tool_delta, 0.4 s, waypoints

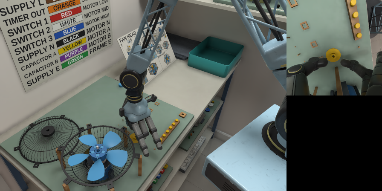R -18 706 634, 3 100 -4, 54 -5 -84, 34, tips 0 -30 158, 30 124 157, 0 28 160, -30 125 157. Base. Camera 763, 1 63 78, 100 -2 0

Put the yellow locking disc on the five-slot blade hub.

R499499531t500500501i500499500m500500500r500501500 B500500500
